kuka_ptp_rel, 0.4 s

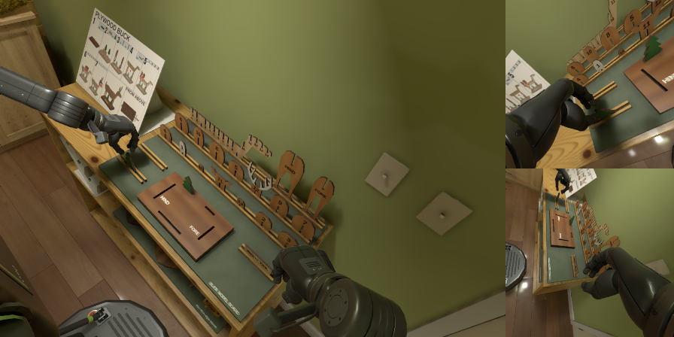R joints 139 84 -125 109 118 -70 -32, 376 -349 1156, 0 1 -100, 57 82 1, 14, tips 15 32 125, 24 61 126, 6 61 125, -10 40 66, -21 39 59. L joints 87 69 -105 127 41 -61 73, 414 266 975, 0 1 -100, -100 0 0, 14, tips 15 -32 125, 24 -62 126, 6 -61 126, -10 -40 66, -21 -39 60. Torso joints 377. Base. Camera 145 -382 1703, 54 36 -76, 68 -72 14

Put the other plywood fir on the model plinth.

R: GRIP(13.6)
L: PTP_REL {A1 -5.16, A2 -1.49, A3 -0.88, A4 -2.62, A5 -5.67, A6 2.98, A7 3.58}
L: GRIP(14.6)
